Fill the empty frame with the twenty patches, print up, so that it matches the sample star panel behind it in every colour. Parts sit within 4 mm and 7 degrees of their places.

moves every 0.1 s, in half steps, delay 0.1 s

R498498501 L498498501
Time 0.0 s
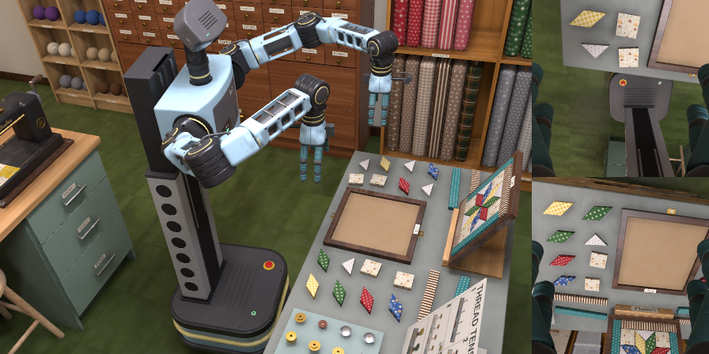C539 R510726538500600500526500597112t519434631i519566631m481566631r481434631e448685494 L565738609500600500474500404112t519566631i519434631m481434631r481566631e518695669

B504500498
B513500493
L500502500 B524500486
B535500480
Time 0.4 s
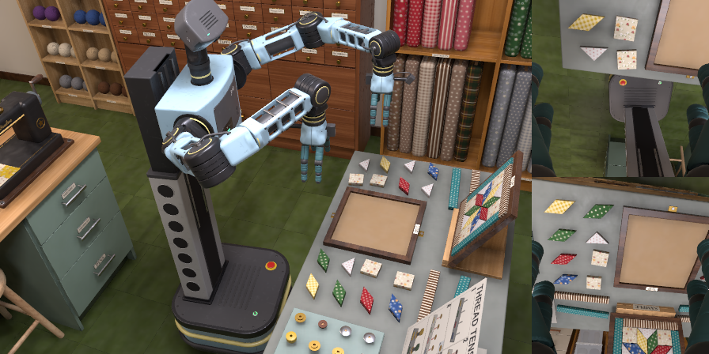C539 R512726536500600500528500596112t519434631i519566631m481566631r481434631e450685494 L568737607500600500472500404112t519566631i519434631m481434631r481566631e521695667

B543499476
R502502499 B546499474
B545499474
B541500476
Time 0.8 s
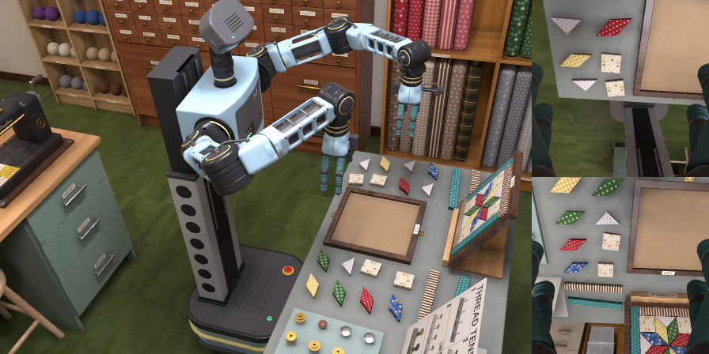C539 R525727523500600500534500594112t519434631i519566631m481566631r481434631e458685487 L586739590500600500465500406112t519566631i519434631m481434631r481566631e540695655

B533500481
B521500488
L494496506 B509500495
hold
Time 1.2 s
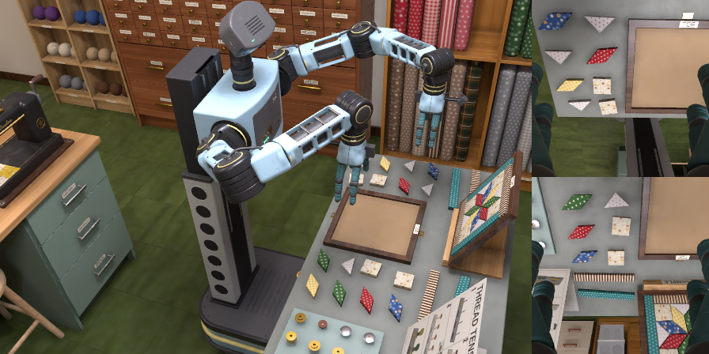C539 R532727515500600500539500592112t519434631i519566631m481566631r481434631e464685481 L597738578500600500461500408112t519566631i519434631m481434631r481566631e556695645

hold
hold
hold
hold
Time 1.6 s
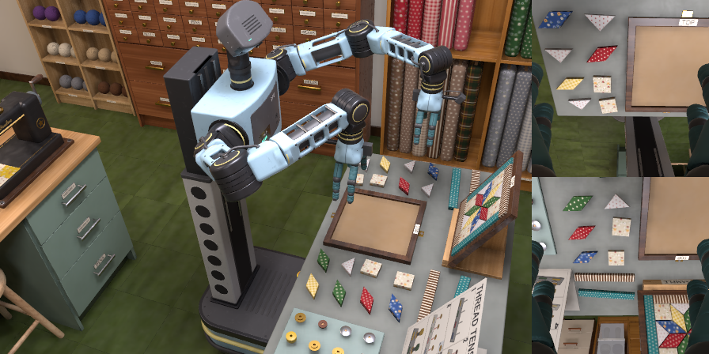C539 R531726516500600500539500592112t519434631i519566631m481566631r481434631e464685481 L595738579500600500461500408112t519566631i519434631m481434631r481566631e557695644

hold
hold
hold
hold
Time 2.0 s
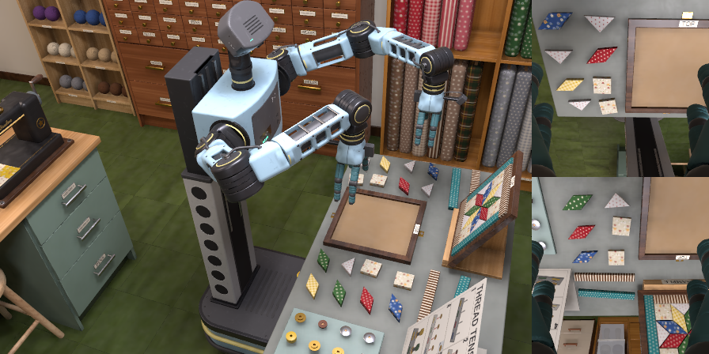C539 R531726515500600500539500592112t519434631i519566631m481566631r481434631e464685481 L596738579500600500461500408112t519566631i519434631m481434631r481566631e557695644

hold
hold
hold
hold
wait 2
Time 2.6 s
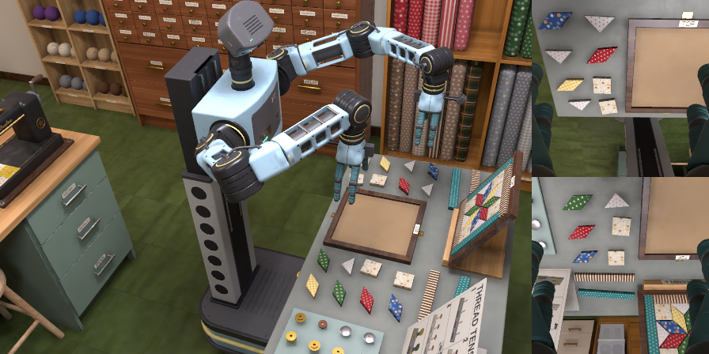C539 R531726515500600500539500592112t519434631i519566631m481566631r481434631e465685481 L596738579500600500461500408112t519566631i519434631m481434631r481566631e557695644

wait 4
R485506490500496500500t500506500i500494500m500494500r500506500 L494514506500508500500t500494500i500506500m500506500r500494500
R470514478500492500500t500512500i500488500m500488500r500512500 L493534511500518500500t500488500i500512500m500512500r500488500
R445528456500488500500t500512500 L486564520500534500500t500488500i500512500m500512500r500488500
R423540439500482500500t500511500i500489500m500489500r500511500 L481590526500548500500t500489500i500511500m500511500r500489500
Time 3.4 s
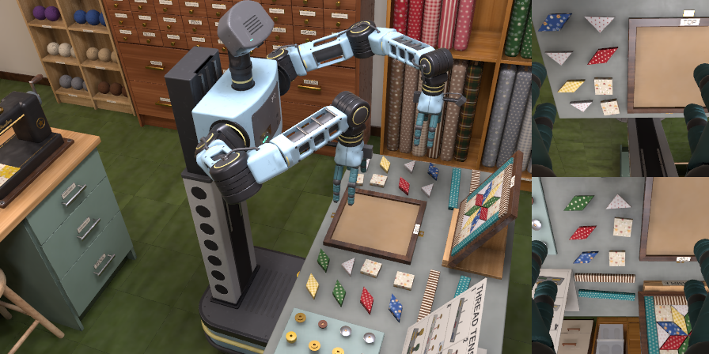C539 R530727514500600500537500593105t519440632i519561632m481561632r481439632e463686480 L596740580500600500457500410106t519561631i519439631m481439631r481561631e557696645

R407550423500478500500t500511500i500489500m500489500r500511500 L477610532500560500500t500489500i500511500m500511500r500489500
R399554418500476500500t500511500i500489500m500489500r500511500 L477622535500566500500t500489496i500511498m500511498r500489498
R398554417498476501500t500511500i500489500m500489500r500511500 L476626538498568501500t500489490i500511493m500511493r500489493
R403552421499476503500t500511500i500489500m500489500r500510500 L476628538498568501500t500485484i500512487m500512487r500488487
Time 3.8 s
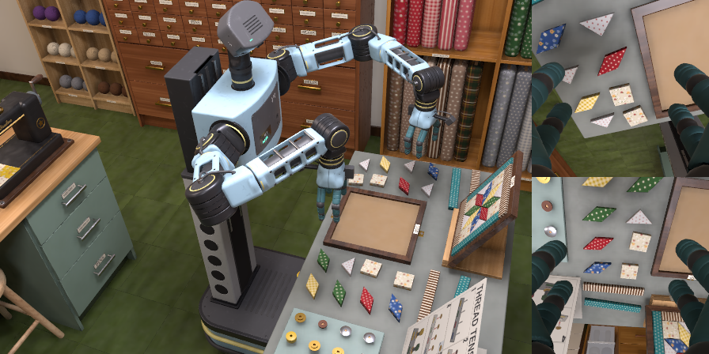C539 R516735502501600501526499596078t519454631i519548632m481548632r481452632e447697474 L593757584500600500432501427078t519546631i519452631m481452631r481548631e559703653

R420542436499480503500t500511500i500489500m500489500r500511500 L476628538498568501500t500485484i500516483m500516483r500484483
R440530455499486503500t500511500i500489500m500489500r500511500 L476628538500568500500t500488488i500514485m500514485r500486485
R466518474t500512500i500489500m500489500r500511500 L477624535500566500500t500491492i500511489m500511489r500489489e497544525
Rt500505499i500488499m500488499r500512499 L478618534500560500500t500498497i500509493m500509493r500491493e498538515
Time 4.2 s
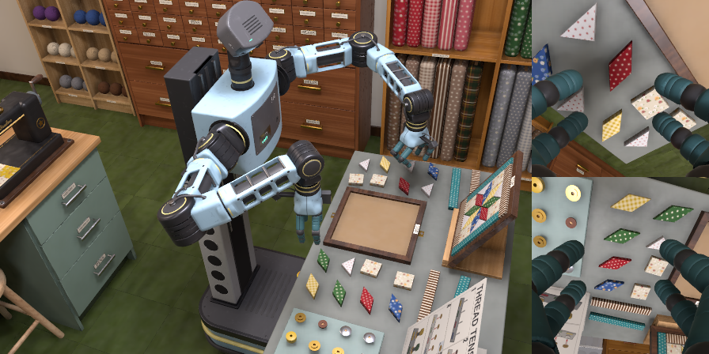C539 R502742491501600501515499599053t519467631i519536632m481536632r481464632e430708473 L589778590500600500409500459043t519529613i519469616m481469616r481531616e559712660

R493502497498498501500t500506499i500495499m500495499r500505499 L483596526498546501500t500498498i500502497m500502497r500498497e497532511
Rt500504500i500494500m500494500r500506500 L488570519498530501500t500498499i500502498m500502498r500498498
Rt500502499i500496499m500496499r500504499 L492540510500516500500t500499500i500499500m500499500r500501500
Rt500509498i500485496m500485496r500515496 Lt500496498i500505497m500505497r500495497
